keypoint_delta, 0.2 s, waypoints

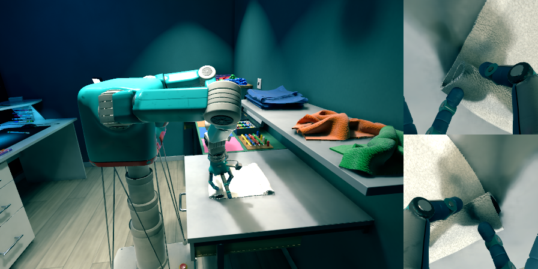R 68 499 760, 13 99 1, -96 13 -23, 28, tips 0 -20 123, 96 0 108, 0 21 123, -91 0 113. L 70 500 975, 12 99 -1, 98 -12 -18, 28, tips 0 21 123, 96 0 108, 0 -20 123, -96 0 109. Base. Camera 1298, -1 33 94, 100 3 0

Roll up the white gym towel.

R481500500490503499498500501t500501499i500500500m500500500r495500496 L488499500491503501499500498i499500501m500500500r499500499 B500500500
